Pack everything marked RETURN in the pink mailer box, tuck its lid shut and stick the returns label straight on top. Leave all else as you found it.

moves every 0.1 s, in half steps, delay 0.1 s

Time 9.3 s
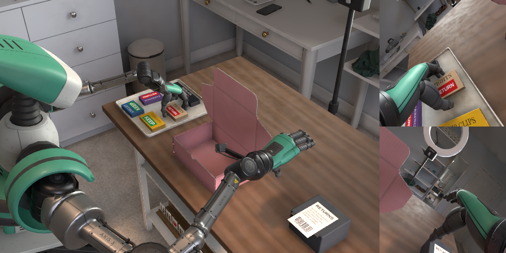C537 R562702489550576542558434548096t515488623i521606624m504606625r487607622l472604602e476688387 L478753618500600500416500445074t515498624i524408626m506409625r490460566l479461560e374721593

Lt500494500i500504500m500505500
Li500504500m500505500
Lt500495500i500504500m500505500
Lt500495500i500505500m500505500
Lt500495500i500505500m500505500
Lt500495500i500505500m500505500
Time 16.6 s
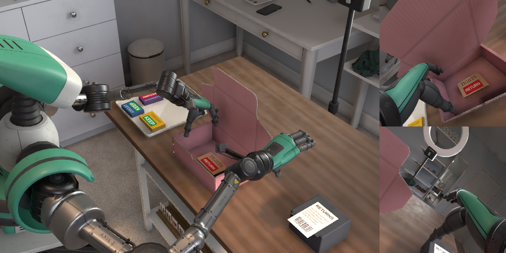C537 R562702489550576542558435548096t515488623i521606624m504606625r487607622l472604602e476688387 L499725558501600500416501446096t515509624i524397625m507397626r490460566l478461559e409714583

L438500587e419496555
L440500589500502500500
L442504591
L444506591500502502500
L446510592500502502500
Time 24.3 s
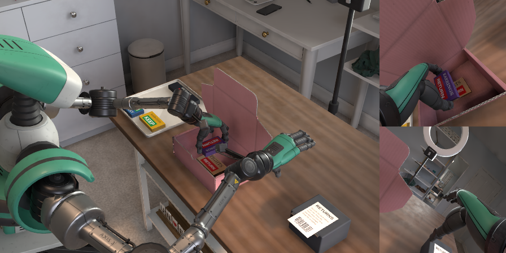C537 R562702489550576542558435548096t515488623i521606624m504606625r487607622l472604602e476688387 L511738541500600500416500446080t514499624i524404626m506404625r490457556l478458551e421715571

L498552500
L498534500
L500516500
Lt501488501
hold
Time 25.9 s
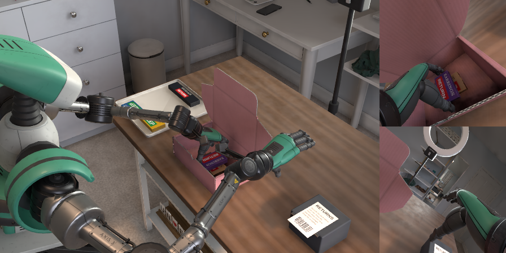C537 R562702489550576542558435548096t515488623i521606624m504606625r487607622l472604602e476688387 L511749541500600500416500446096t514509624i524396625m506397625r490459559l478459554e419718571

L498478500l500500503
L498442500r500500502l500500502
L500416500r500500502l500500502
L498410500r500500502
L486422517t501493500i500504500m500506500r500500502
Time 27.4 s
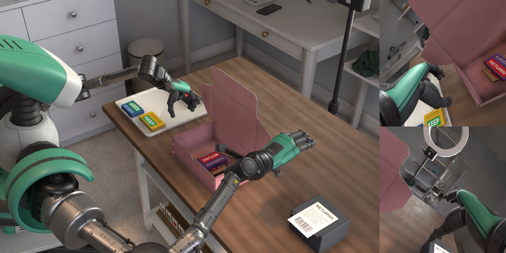C537 R562702489550576542558434548096t515488623i521606624m504606625r487607622l472604602e476688387 L484726582500600500416500446054t515487624i524417626m506419625r490459565l479461559e388711596

L487514605t500502500i500501500m500499500r500500501
L497516606e469484513
L503518607l500500501
L507518607
L509518605
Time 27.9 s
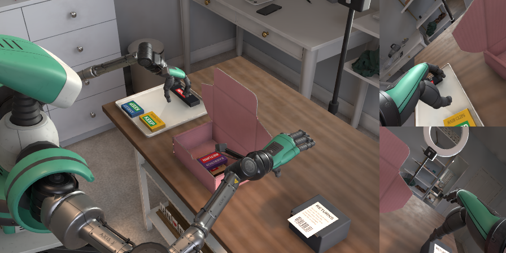C537 R562702489550576542558434548096t515488623i521606624m504606625r487607622l472604602e476688387 L482730611500600500416499446054t515488624i524419626m506418625r490460566l479461559e381708599

L511518605
L511518605
L509520605
L511520603
L509514579
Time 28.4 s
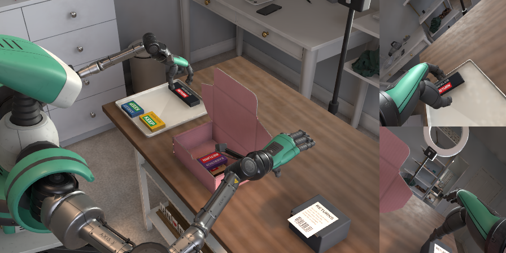C537 R562702489550576542558435548096t515488623i521606624m504606625r487607622l472604602e476688387 L484735641500600499416499446055t515488624i524419626m506418625r490460566l479461560e389706598

L505506537
hold
hold
hold
L504528504
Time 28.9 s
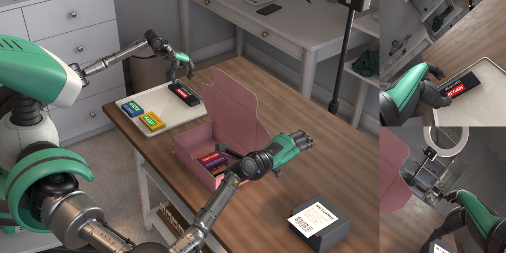C537 R562702489550576542558434548096t515488623i521606624m504606625r487607622l472604602e476688387 L485737648500600500416500446055t515488624i524419626m506418625r490460566l479461560e391705597

L507556507
L508562505
L506552505
L502544502
L500532500
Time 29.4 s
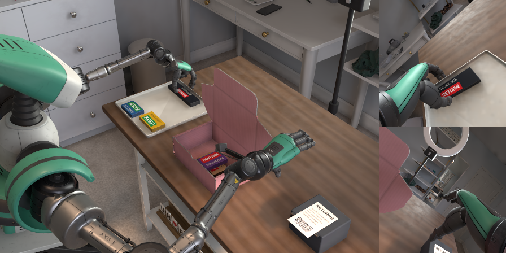C537 R562702489550576542558435548096t515488623i521606624m504606625r487607622l472604602e476688387 L486750650500600500416500446055t515488624i524419626m506418625r490460566l479461560e393709595

L498522500i500499500
L498520500t500495500i500505500m500505500
hold
Lt500495500m500505500
Lt500496500i501505500m500505500
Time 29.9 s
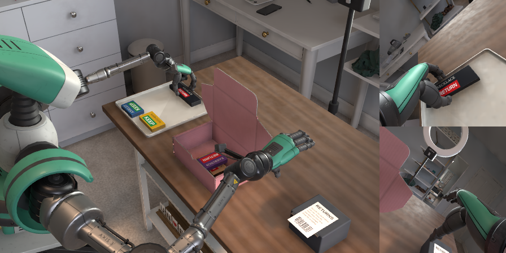C537 R562702488550575542558434548096t515488623i521606624m504606625r487607622l472604602e476688387 L487751650503600501416503446048t515485624i523421625m506423625r490460566l479461560e393709595

Lt500496500m500505500
Lt500496500m500501500
Lt500501500i500505500m500499500
hold
hold
hold
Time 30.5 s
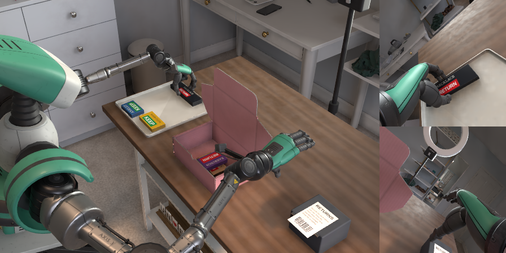C537 R562702488550575542558434548096t515488623i521606624m504606625r487607622l472604602e476688387 L487751650503600501416503446046t515484625i524422625m506424625r490460566l479461560e393710595

Lt500496499i500502500m500502499
Lt500491499i500504500m500504499r500500498l500500498
Lt501487499i500506500m500506499r500500497
Lt500490499l501500497
Lt500491498i500507499m500508498r500500497
Li500508499m500509498r500500497l501499497
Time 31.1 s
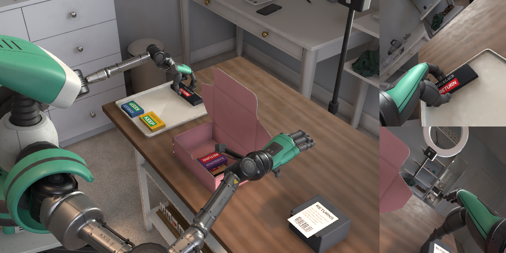C537 R562702488550575542558434548096t515488623i521606624m504606625r487607622l472604602e476688387 L487751650503600501416503446041t516479624i524422625m506424625r490460563l479461557e393710595

Lr500500497
Lt499491499r500500497l500500498
Lr500500497l500500498
L494512495t500495499i500503500m500504499r500500499l500500499
L494502495t500500499i500499500m500500501r500500502l500500501
L494494495t500501500m500499500r500500502
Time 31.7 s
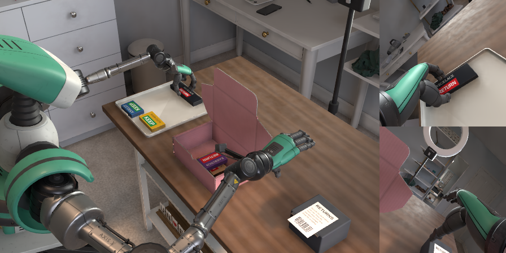C537 R562702489550576542558435548096t515488623i521606624m504606625r487607622l472604602e476688387 L487751650501600501416501446042t515480624i524423625m506424625r491460560l479460554e393710595

L492496495t500501500i500497500m500498500
L490498495t500502500i500497500m500498499
L492498495t500503500i500497500m500497500
L494500497t500504500m500497500
Li499500500
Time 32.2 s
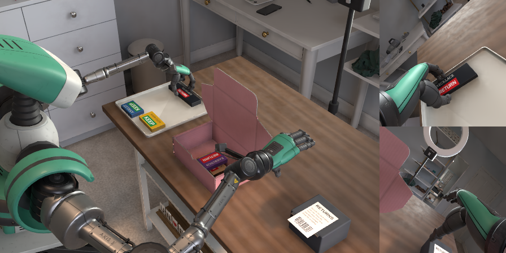C537 R562702489550576542558434548096t515488623i521606624m504606625r487607622l472604602e476688387 L485751649500600500416500446049t515484624i524419625m506420625r491460561l479460555e390710596

Lt500503500i500501500r500500502l500500502
L500500498i500500501m500499500l501501502
Lr500499503l501501503
L500502498t500501500r500500502l500501502
L502506498r499500502l500500502
L504508496r499500502
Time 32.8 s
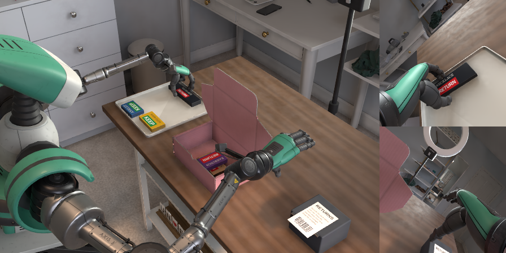C537 R562702489550576542558434548096t515488623i521606624m504606625r487607622l472604602e476688387 L485751648500600500416500446053t515487624i524419626m506419625r491460564l479461558e390710596

L505508494l500500501
L504506496r500500501
hold
hold
Lt500497501i500503500m500502501
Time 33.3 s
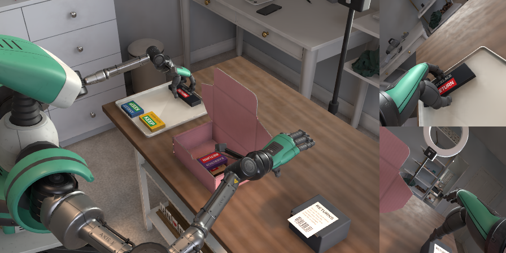C537 R562702489550576542558434548096t515488623i521606624m504606625r487607622l472604602e476688387 L486752648501600500416501446052t515487624i524419626m506421625r490460566l478461559e391711595

Lt500495501i500505500m500504501
Lt500495500m500504500
Lt500495500i500506500m500505500
Lt500495500i500506500m500505500
Lt500501500i500503500m501500500
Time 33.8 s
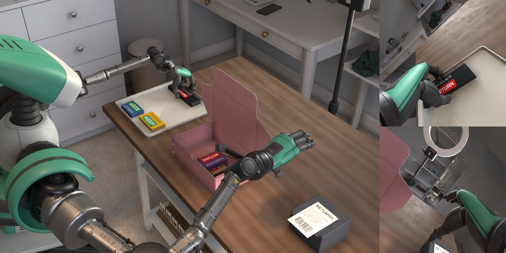C537 R562702489550576542558435548096t515488623i521606624m504606625r487607622l472604602e476688387 L486753648500600500416500446042t515483625i524425626m506426626r490460566l478461559e391711595

Lt500496499m500501499
Lt500490498i500503499m500503499r500500498l500499498
Lt501486498i499504499m500505499r500500497l501500497
Lt501488498i499505499l501499497
Lt501488498i499507499m500507498r500500497l501499497
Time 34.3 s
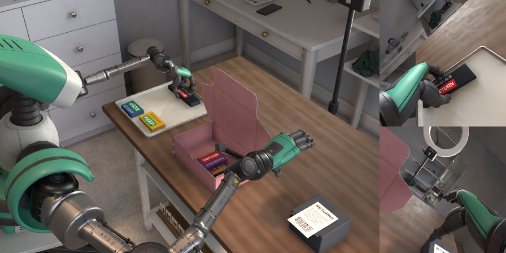C537 R562702489550576542558434548096t515488623i521606624m504606625r487607622l472604602e476688387 L486753648500600500416500446040t515481624i523425626m507426625r490460563l479460556e391711595

Lr500500497
Ll500500498
L498494500r500500497l500500498
L498464500e497484510
L498432496r500499497l500499498e497474514
L498422476
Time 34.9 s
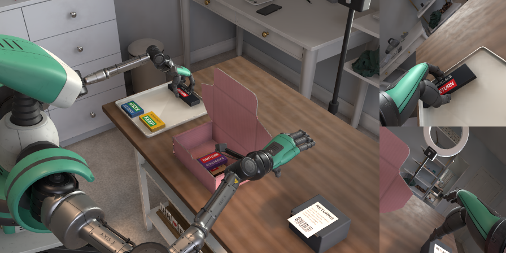C537 R562702489550576542558435548096t515488623i521606624m504606625r487607622l472604602e476688387 L486748648500600500416500446040t515481624i524426626m507426625r490460559l479460553e390708597

L496430449
L491450423r500499499l500499498
L488468403
L489478395
L489478393r499499499
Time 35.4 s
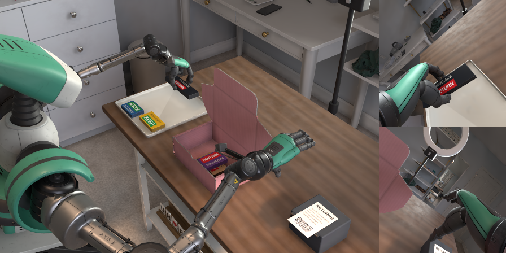C537 R562702489550576542558435548096t515488623i521606624m504606625r487607622l472604602e476688387 L484734629501600501416501446040t515481624i523426626m507426625r490458557l478458551e383708599

L489478393
L489476393e496500502
L491478393
L495478391
L506480390
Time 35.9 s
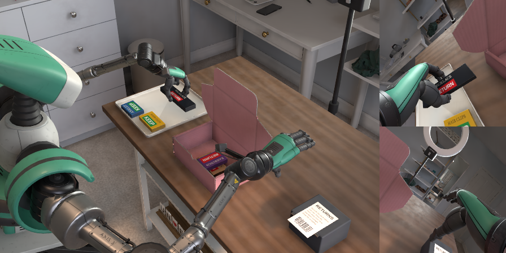C537 R562702489550576542558435548096t515488623i521606624m504606625r487607622l472604602e476688387 L482728600500600501416501446040t515481624i523426626m507426625r489458556l478458550e382710598

L517484393
L531488396
L543492399
L554496404
L560498407e582496455
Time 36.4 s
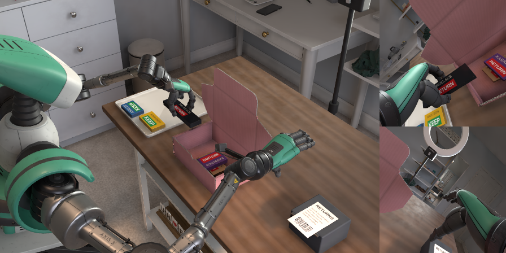C537 R562702489550576542558435548096t515488623i521606624m504606625r487607622l472604602e476688387 L489725572500600500416500446040t515481624i524426626m507426625r489458556l478458550e401713590

L560498409e579492451
L560498409e575490444
L562500409
L558508415
L539532439
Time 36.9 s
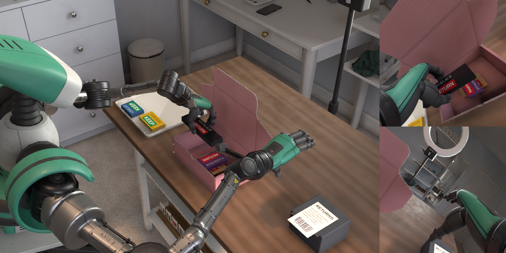C537 R562702489550576542558435548096t515488623i521606624m504606625r487607622l472604602e476688387 L507725547499600500416500446040t515481624i524426626m507426625r489458556l478458550e421710574

L521558468
L509572489
L502572498
L498556502
L498534500
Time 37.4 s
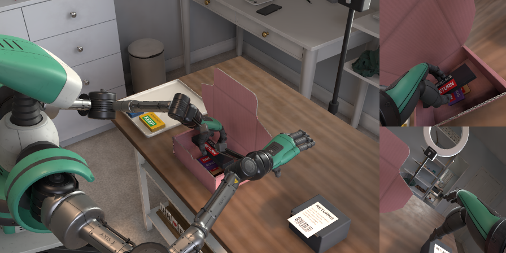C537 R562702489550576542558435548096t515488623i521606624m504606625r487607622l472604602e476688387 L511742541500600500416500446040t515481624i524426626m507426625r489458556l478458550e420717570

L500514500
L498504500
hold
hold
Lt501491499i500505499m499505499
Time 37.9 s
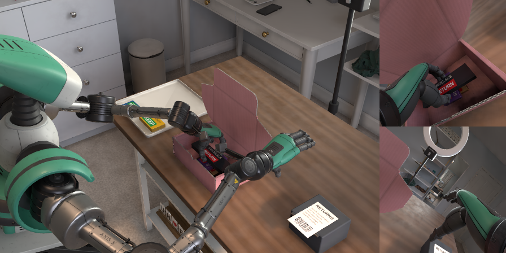C537 R562702489550576542558435548096t515488623i521606624m504606625r487607622l472604602e476688387 L511745541500600500416500446040t515481624i524426626m507426625r489458556l478458550e419718570

Lt500497500i500502500m500502500
Lt500501500i500499500m500499500
Lt500501500i500498500m500498500
Lt500501500i500498500m500498500
Lt500502500i500498500m500498500
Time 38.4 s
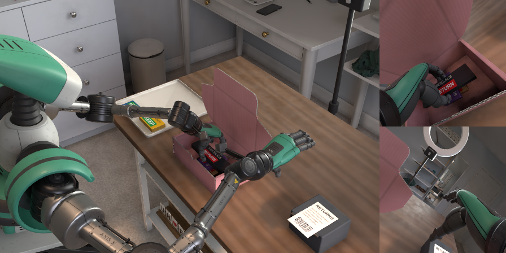C537 R562702489550576542558435548096t515488623i521606624m504606625r487607622l472604602e476688387 L511745541500600500416500446044t515483625i524424626m506424625r489458556l478458550e419718570

L500500500t500505500i500494500m500495500r500501501l500501501
Lt500506500i500493500m500494500r501503503l501503503e502494504
Lt500504500i500495500m500495500r500502506l500501504
Lr500501505l501502504
Rt500502501i500498501m500497500r500497500l500498501 L500492500l501501505
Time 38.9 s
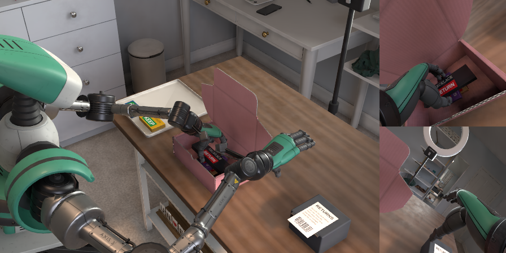C537 R562702489550576542558435548096t515488623i521606624m504606625r487607622l472604602e476688387 L511745541500600500416500446056t515489625i524417626m506418625r490460561l478460554e419717571

Rt500508501i500492501m500492500r500492500l500494503 L500464500r500500502
Rt500511501i500489501m500488500r500488500l500492504 L498432500r500500502l500499503
Rt500512500i500487500m500488500r500488500 L496418504500498498500r500500502l500500502
Rt500512500i500489500m500488500r500488500l501496502 L491420511502500496500r500500503
Rt500513500i500488500m500488500r500488500l501493503 L473434534507502491500t500495500i500502500m500502500r500500501
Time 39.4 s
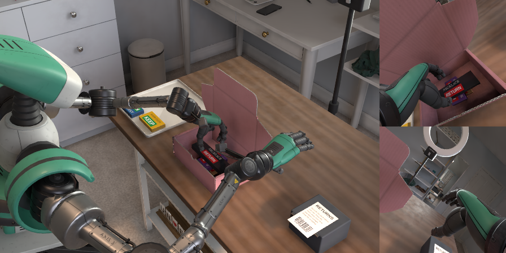C537 R562702489550576542558434548073t515503624i521590625m504591625r488591622l472596606e476688387 L510729542502600501416502446057t515489625i524417626m506418625r490460565l478461559e422711572

Rt500505500i500498500m500499500r500494500l500491503 L455450558509502485500t500499500i500501500m500501500r500500501e455492558
Rt500509500i500496500m500498500r500495500l500490502 L443464573512502481500
Rt500503500m500496500l500499500 L439472577512502481500
Rt500504500m500497500l500498500 L439478577512502479500
Rt500499500 L439478577514502479500
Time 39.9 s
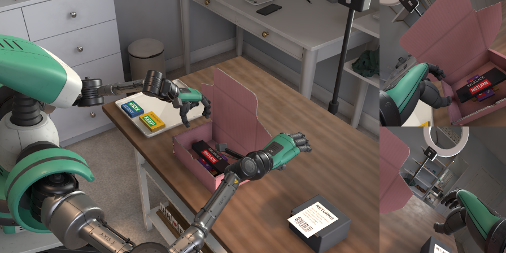C537 R562702489550576542558434548055t515513624i521583626m504583625r488582622l472587609e476688387 L496718561519597511417522449054t515488625i524418626m506419625r490460566l479461559e403712589

Ri500499500m500498500 L439478577514504479500e395490555
Rm500498500 L443478577514504479500e387482548
L461478579514504477500e392480537
R499500506 L485478579514508473500
R505506535502496496500 L522482570512510473500
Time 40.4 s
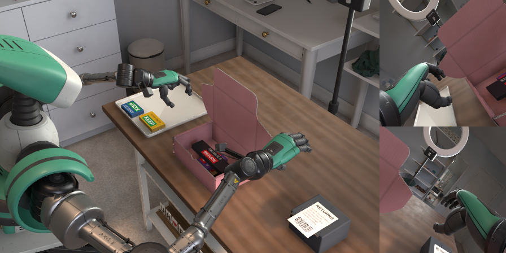C537 R562702489550576542558434548055t515512624i521582626m504582625r488582622l472585609e476688387 L485712582541588522422547458055t515488625i524418626m506419625r490460566l479461559e375708600

R512508565507492493500 L555482561513512471500
R517510582507490493500 L576486555513514471500
R515510584509488493500 L582488551512514473500
R511508583509488493500 L584488547510514473500
R510506575507490493500 L579488543510514475500
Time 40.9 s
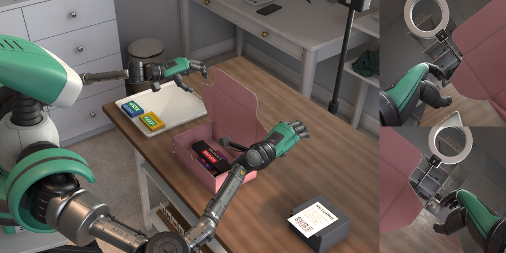C537 R566704510550569552549428549055t515512624i521582626m504582625r488582622l472585609e484696402 L505707597564573524432569474055t515488625i524418626m506419625r490460566l479461559e377711598

R506504547505494494500 L548492526508508483500e527508492
L517498508
hold
hold
hold
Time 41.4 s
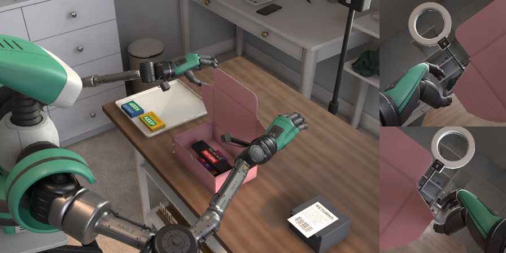C537 R566705516551567554546426549055t515512624i521582626m504582625r488582622l472585609e486698407 L511706601571567524437575478055t515488625i524418626m506419625r490460566l479461559e380712597

hold
L502500502
R500498500
hold
L500500500
hold
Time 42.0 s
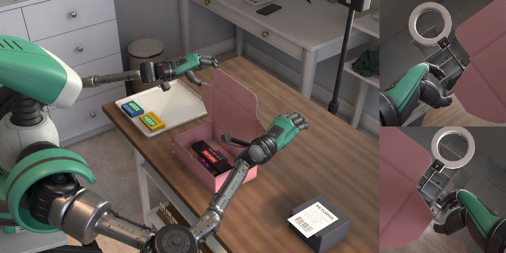C537 R566705516551567554546426549055t515512624i521582626m504582625r488582622l472585609e486698407 L512706601571567524437575478055t515488625i524418626m506419625r490460566l479461559e381712597

hold
R489498507 L503500488
R481496514 L506500476
R476498518 L507498470
R475498516 L505498470
R470498503502504502500 L490500471496498500500
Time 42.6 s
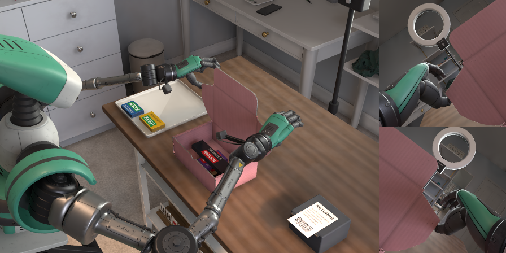C537 R562704519551567554546426549055t514511624i521582626m504582625r488582622l472585609e486700408 L513707596570567524437574478055t514488624i524418626m506419625r490460566l479461559e383714596

R463498491503506508500e490506479 L476500472492494499500
R457498488507510513500e490504479 L471500467486490501500t504500500
R457500492507514517500t507501501e491508485 L473500466482488502500t507500500
R458502498506518521500 L477504464478484502500
R460504503508520527500t511503501 L483504464474478504500t511498501
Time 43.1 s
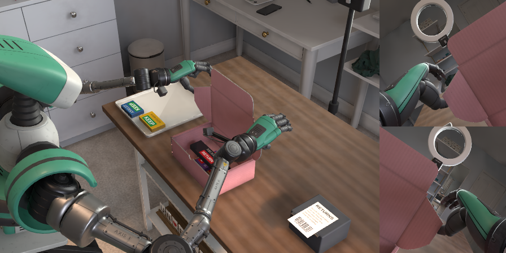C537 R552705516548571552559430540056t510511624i521582626m504582625r488582622l472585609e483702403 L506707588567571522439570463055t511489624i524418626m506419625r490460566l479461559e382718595

R465504505508522527500t510503501 L491506469471476506500t510499501
R471506508506524527500t508502500 L494506471471476506500
R475506510506520529500 L498506474471480508500
R479506512505512531500 L502508476471488510500
R485506513503498530500 L506506480473502508500t502500500e517498493
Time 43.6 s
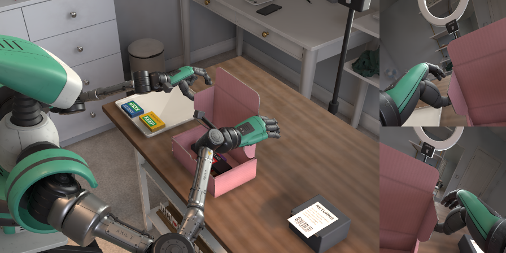C537 R545707518537579549581447525054t518513624i521582626m504582625r488582622l472585609e485704408 L504710581559579513444553436054t518487625i524418626m506419625r490460566l479461559e391722589

R489506513504484526500t501500500 L507506487475516506500t501500500e500492504
R493504513504478524500 L509504489475524506500t500501500e491492507
R495504514506474523500t500499500 L509506491477526506500e491492507
R497504516506474523500t500498500 L511504491480526504500t501501500e493492507
R499506516504474520500 L513506489480526504500t501502500
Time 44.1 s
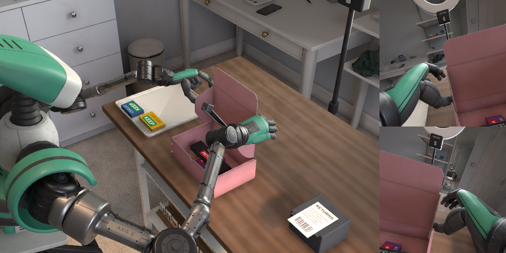C537 R542709522508582556585465540054t516513624i521582626m504582625r488582622l472585609e486701408 L507711576554583484428536440054t516487625i524418626m506419625r490460566l479461559e390720591

R496506518504472520500 L515506489480528504500t501502500
R494508518504472520500t501503500i500497500m500497500r500497500l500498500 L515506487480528504500t500498500i500503500m500503500
R488510521502472520500t500505500i500495500m500495500r500495500l500496500 L514508481481528506500t500495500i500505500m500505500
R484510521502474518500i500495500m500495500r500495500 L512510477484528505500t500495500m500505500
R487506513501482510500t500504500i500495500m500495500r500495500l500496500 L508506483490518503500t501495500i500505500m500504500
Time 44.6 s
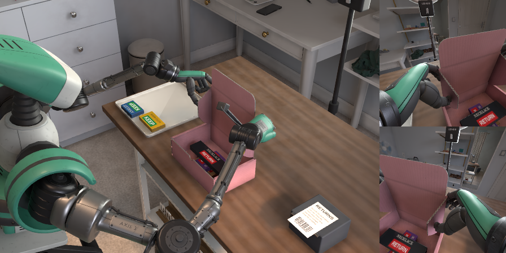C537 R539711527478580556576478561047t514516624i521578626m504578625r488578622l472581610e488701415 L510713571542580457413522456047t514484624i524422626m506423625r490460566l479461559e392718591

R494502505t501501500i500499500m500499500l500496500 Lt501499500i500502500m500501500
Rt501505500i500497500m500499500r500495500l500493500 Lt501495499i500503499m500502499r500499499l500499499
Rt502506499i500498499 Lt502494499i500503499m500503499r500499498l501499498
R498502500502502498500t502507499i500496499m500498499r500496500l500495500 L498502498500500496500t502493499i500504499m500504499r500500497l501500498
R485510491509500487500t502506499i500496499m500497499r500496500l500497500 L485510493507498487500r500500497l500500497
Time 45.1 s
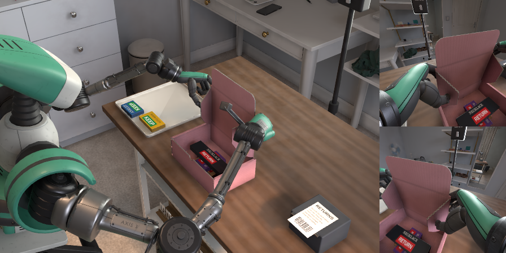C537 R538711527476579556575478563038t514521624i521574625m504575625r488572622l472573610e488701416 L510714570541579454412522458038t514479623i524426625m506427624r490459564l479461558e392718590

R471518483516500475500t501498501i500501501m500499500r500503500l500503500 L469518483516498475500t501495500i499505500m500503500r500500497
R466526479521500470500 L464526479521498470500t500494500i499506500m500503500l500499498
R468532481521500470500t500496502e469518441 L468532479521498470500r500500497l501499498
R470538481518500473500t501497501 L471540481517500471500t500498500i500505499l501499498
R471542483514498477500t501496500i500502499m500503500r500503500l500503500 L473546484514502477500i500503499m500501500
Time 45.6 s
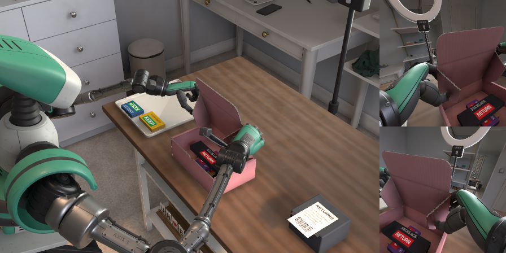C537 R531718523495573568566451557041t514518625i521575626m504574625r488575622l472576610e480706401 L503720566561572468422550463032t514475624i524427626m506429625r490460559l479460554e376727589

R475538484503492486500t502494500i500504500m500505500r500505500l500506500 L475544486513506493500t500501500i500501500r500500501l500500501e460504501
R481532486490488495500t502494500i500504500 L479538488509512509500t500501500i500499500m500499500
R491518487478484500500 L485528493508516521500t501502500i500498500m500499500
R495510490472482504500t502497500i500502500m500502500r500502500l500502500 L488518495508520529500t501500500i499500500m500501500
R497504490469480505500t502495499i500504500m500504500r500505500l500504500 L488512499509520533500t502501500i499500500m500502500
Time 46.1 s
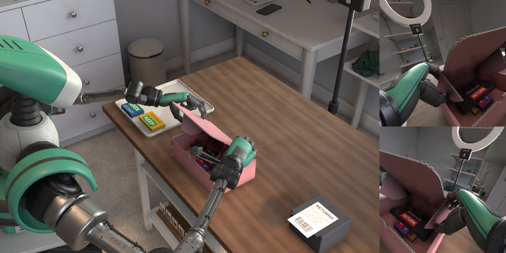C537 R526726519492580559555454570054t515510625i521579626m504579625r488580622l472582610e480704398 L498727564552579468415547477038t513477624i524424625m507425625r490460560l479460555e372721594

R497504492467480507500m500504500 L490512499509520535500t502504500i499497500m500499500
R497502494467482505500r500503500 L492510499509518535500t503512501i500491500m499492500r500500502l500500502
R498502496468484503500i500502500m500502500r500502500l500501500 L492510499509518535500t503507501i500497500m499498500l500501502
R500504496466484501500 L494510499511518533500t503511500i500495500m499494500r500500503l500501503
R500506496466486501500t499502500 L498510500515516533500t500506500i500497500m499496500l501501503
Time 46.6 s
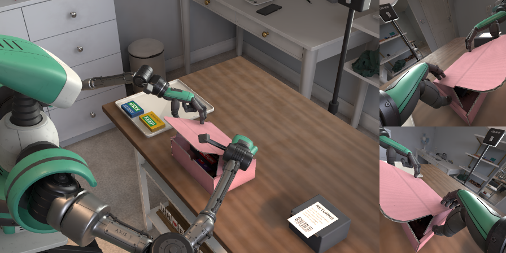C537 R525728516481593530543481588062t516506624i521584626m504584625r488585622l472586610e485701407 L494729564521593470402521496055t516487624i523418626m507417625r490460563l478461557e382713597

R500506500466486499500t499503500 L500512498517514534500t499504500m499496500r500500502l500500502
R500508500468488497500 L500510498518512530500t499500500i500499500r500500502l500500501
R500506500478494496500 L500508500510508519500r500500502l500500501
hold
R500500500 Lm500500501
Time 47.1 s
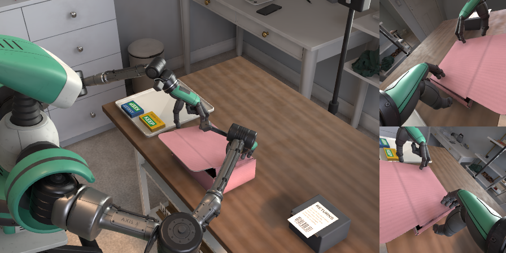C537 R525729515481598507536500593060t515509624i521584626m504585625r488585622l472587610e489697415 L493731564500598479400501505062t515491624i523415626m506413625r490460566l478461560e392709596

hold
L498498502502500500500t500497500i500502500m500502501
L488476503503510490500i500501500m500501500
Rm499499501 L477450506504520480500t500493500i500503500m500504500r500500499l501500499
L472438504504524474500t501488499i500506500m500506499r500500497l501500497
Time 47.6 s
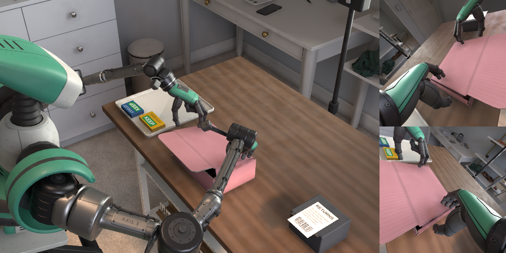C537 R525729515481598507536500593060t515509624i521584626m504584625r488585622l472587610e489697415 L491726565505598481401508513057t515487624i523417626m506415625r490460566l479461560e388708597

L470442495504524474500t501485498i500508499m500508499
L468454473502524474500t500503500i501500500m500501500r500500501l500500501
Rm500499500 L466470447500522474500t499510501i500496500l500500502
L466482427498522476500
L467490417498520478500e472508500
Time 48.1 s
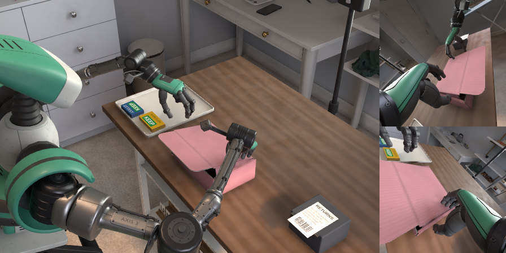C537 R525729515481598508536500593060t515509624i521584626m503584626r488585622l472587610e489697415 L483715554525595480411531534053t515487624i524419625m506418625r490460566l479461559e377709599

L467494413498520478500e476508498
Rm501500499 L468494411498520478500
L468498411496520478500
L471504413496518480500
L488524429495514484500
